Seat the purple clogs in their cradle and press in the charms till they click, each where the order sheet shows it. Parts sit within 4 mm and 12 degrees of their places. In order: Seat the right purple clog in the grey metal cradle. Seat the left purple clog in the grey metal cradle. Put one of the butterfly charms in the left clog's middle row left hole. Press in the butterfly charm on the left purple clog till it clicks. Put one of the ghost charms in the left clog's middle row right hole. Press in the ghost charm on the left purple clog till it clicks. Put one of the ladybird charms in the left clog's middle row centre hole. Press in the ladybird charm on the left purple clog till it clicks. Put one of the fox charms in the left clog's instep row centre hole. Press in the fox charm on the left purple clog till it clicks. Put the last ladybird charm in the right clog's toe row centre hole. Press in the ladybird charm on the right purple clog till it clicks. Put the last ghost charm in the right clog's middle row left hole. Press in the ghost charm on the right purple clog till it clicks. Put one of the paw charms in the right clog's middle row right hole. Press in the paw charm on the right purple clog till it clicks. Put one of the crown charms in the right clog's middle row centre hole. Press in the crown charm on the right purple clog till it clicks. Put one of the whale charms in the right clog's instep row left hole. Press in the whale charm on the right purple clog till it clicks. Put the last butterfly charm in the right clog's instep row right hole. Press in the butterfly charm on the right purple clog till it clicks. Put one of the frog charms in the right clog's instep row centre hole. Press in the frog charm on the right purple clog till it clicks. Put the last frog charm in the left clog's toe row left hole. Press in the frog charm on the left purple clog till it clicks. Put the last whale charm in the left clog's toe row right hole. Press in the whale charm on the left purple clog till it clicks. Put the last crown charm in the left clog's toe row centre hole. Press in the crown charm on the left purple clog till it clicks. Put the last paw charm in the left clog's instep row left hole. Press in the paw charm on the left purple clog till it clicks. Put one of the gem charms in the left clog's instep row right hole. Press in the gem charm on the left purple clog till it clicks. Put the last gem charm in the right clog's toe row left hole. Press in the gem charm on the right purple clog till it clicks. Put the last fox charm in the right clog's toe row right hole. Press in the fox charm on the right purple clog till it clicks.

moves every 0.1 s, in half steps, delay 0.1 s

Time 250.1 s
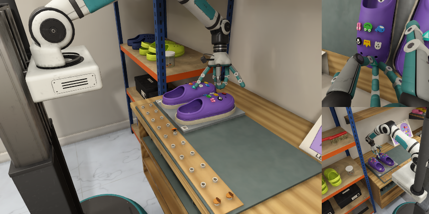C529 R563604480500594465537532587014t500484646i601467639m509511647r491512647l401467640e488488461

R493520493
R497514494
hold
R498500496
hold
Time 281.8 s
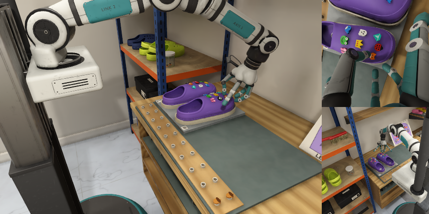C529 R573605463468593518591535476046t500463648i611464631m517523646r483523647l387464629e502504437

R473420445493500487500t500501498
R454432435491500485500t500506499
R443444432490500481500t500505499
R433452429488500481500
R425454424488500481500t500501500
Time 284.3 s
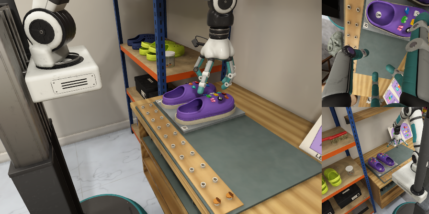C529 R544574424500600500596500473060t500462647i611464630m522530646r477530647l387464629e464448424

done
